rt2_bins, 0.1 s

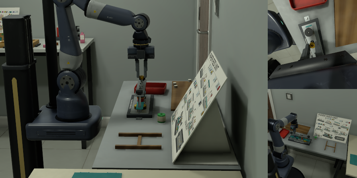R 371 -36 125, 0 0 -100, 100 0 0, 20. Base. Camera 464 -1880 570, -7 96 -27, 100 6 -2

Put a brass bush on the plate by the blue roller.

0 128 128 127 128 128 128 254 128 128 128
